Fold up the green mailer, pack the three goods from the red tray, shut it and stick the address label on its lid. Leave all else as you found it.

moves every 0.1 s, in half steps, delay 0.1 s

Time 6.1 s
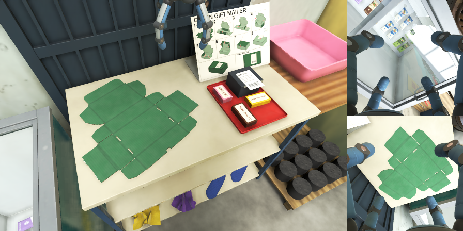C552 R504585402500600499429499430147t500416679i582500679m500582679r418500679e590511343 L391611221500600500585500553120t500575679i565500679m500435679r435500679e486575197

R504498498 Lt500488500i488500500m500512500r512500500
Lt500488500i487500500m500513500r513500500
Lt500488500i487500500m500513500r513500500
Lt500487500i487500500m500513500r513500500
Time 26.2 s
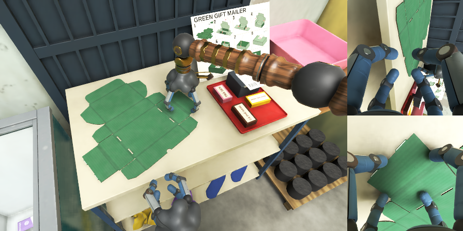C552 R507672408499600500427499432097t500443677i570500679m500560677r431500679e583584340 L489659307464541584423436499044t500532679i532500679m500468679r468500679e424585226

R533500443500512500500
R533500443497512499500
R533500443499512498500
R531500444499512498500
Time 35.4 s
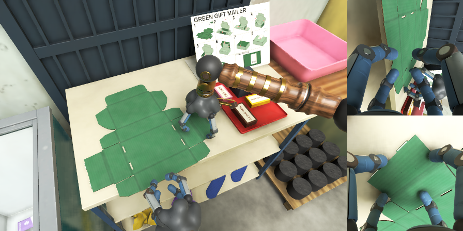C552 R524672377499600501412499452096t500443677i570501679m500559677r431500679e619605334 L489659307464541584423436499044t500532679i532500679m500468679r468500679e424585226

R528500452497512499500
R528502456499512498500
R525502460499510498500e523518483
R514502474e512508492
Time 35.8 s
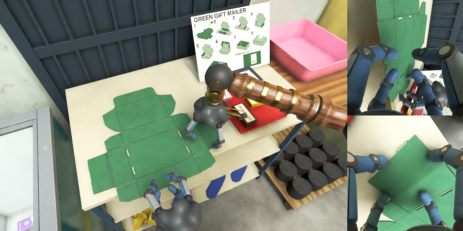C552 R530672367499600501408500460096t500443677i570501679m500559677r431500679e627612329 L489659307464541584423436499044t500532679i532500679m500468679r468500679e424585226

R506502489e499500498
hold
hold
Rr514500498
Rt500494501i493499499m500506501r508500499
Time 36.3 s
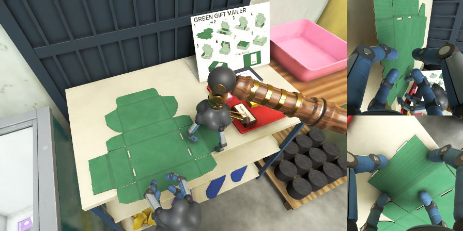C552 R532672365499600500408500461096t500443677i570501679m500559677r431500679e629613327 L489659307464541584423436498044t500532679i532500679m500468679r468500679e424585226

Rt500483502i504499500m500516502r496500500
Rt500476501i512499500m500523501r488500500
Rt500481500i514499500m500524501r486500500
Ri511500500m500523500r489500500
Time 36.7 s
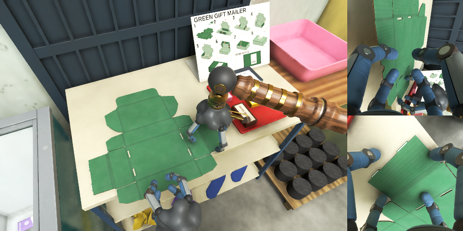C552 R532672365499600500408499461126t500424679i576500679m500570678r425500679e629613327 L489659307464541584424436498044t500532679i532500679m500468679r468500679e424585226

Ri504500500m500518500
Rm500514500r499500500
R500502500
hold
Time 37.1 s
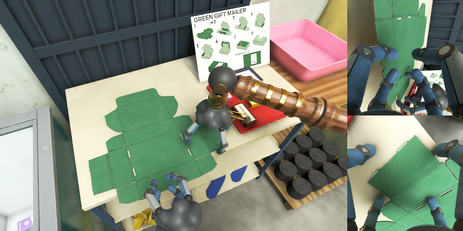C552 R532672365499600500408499461151t500418678i583500679m500589679r417500679e629613327 L489659307464541584424436498044t500532679i532500679m500468679r468500679e424585226

Rm499499500
Rm499498500
Rm499496500
Rm499495500
Rm499494500
R502494499t500501501i498500500m499499501r502500500 L502500499t500497500i498500500m500502500r502500500
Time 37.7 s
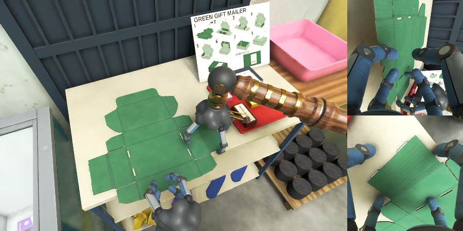C552 R532672365499600500408499461152t500418678i583500679m500589678r417500679e629613327 L489659307464541584424436498044t500532679i532500679m500468679r468500679e424585226

R503456501t500503500i494500500m500492501r506500500 L509504505t500495500i496500500m500504500r505500500
R500416504498506501500t500506500i490500500m500489501r510500500 L517506512497502499500t500495500i495500500m500505500
R489410518486526513500t500507500i489500500m501488501r511500500 L518508516495502498500t500496500i495500500m500505500r505500500
R477428535472546524500t500498500i502500500m501500500r498500500 L518508516t500499500i499500500m500501500r501500500
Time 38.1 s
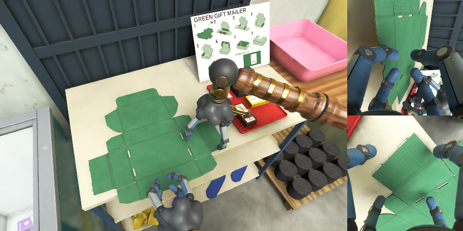C552 R532663366499600499407499463142t500421679i578500679m500582679r422500679e629610329 L491660309464542584423436500037t500527679i529500679m500471679r472500679e425586227

R471452547463558530500t500497500m500502500e481500502 L518508516497502499500t500493497i491500496m500509496r510500496
R469472552461566534500m500503499e486510493 L520510515495502498500t500499500i498500500m500502500r502500500
R469482552460568536500e490522483 L521510517t500495498i493500497m500507497r507500497
R471484551460570538500e491530476 L520508515497502497500t500492496i488500494m500512494r512500494
